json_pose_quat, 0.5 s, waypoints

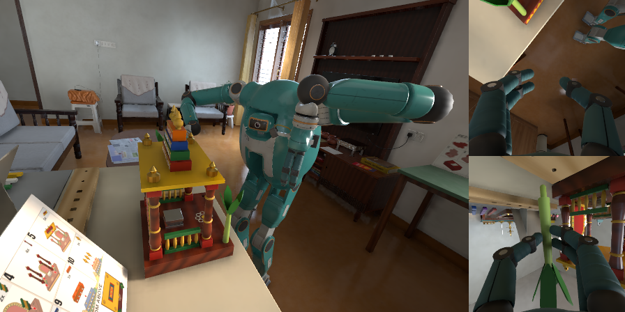R 495 -179 153, 85 40 -34, -42 91 0, 9, tips 0 -14 145, 12 12 147, -12 13 146. L 381 339 272, 0 0 -100, -93 -36 0, 40, tips 0 29 145, 12 -28 146, -12 -28 146. Base. Camera 881 596 539, -66 -64 -38, -72 68 12
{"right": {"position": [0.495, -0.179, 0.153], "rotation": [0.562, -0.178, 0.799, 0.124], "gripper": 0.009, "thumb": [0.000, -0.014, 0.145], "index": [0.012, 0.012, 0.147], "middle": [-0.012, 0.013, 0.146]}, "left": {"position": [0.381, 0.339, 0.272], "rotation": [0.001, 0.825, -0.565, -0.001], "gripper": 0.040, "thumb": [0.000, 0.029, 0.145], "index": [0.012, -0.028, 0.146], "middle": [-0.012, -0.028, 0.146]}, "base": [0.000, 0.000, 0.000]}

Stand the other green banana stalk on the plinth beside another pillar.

{"right": {"position": [0.376, -0.028, 0.151], "rotation": [0.512, -0.374, 0.728, 0.262], "gripper": 0.000, "thumb": [0.000, -0.003, 0.141], "index": [0.012, 0.000, 0.143], "middle": [-0.012, 0.005, 0.144]}, "left": {"position": [0.381, 0.339, 0.273]}}
